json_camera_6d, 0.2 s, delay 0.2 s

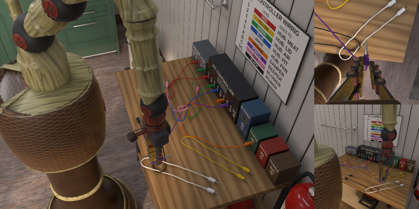R -1 189 1133, 3 70 72, 46 63 -63, 12. Base. Camera 1088, -3 -70 -71
{"arm": {"position": [-0.001, 0.189, 1.133], "rotation": [0.888, -0.347, 0.302, 0.459, 0.626, -0.631], "gripper": 0.012}, "base": [0.000, 0.000, 0.000]}

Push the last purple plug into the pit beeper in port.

{"arm": {"position": [0.004, 0.197, 1.125], "rotation": [0.891, -0.346, 0.294, 0.452, 0.624, -0.637], "gripper": 0.000}, "base": [0.000, 0.000, 0.000]}
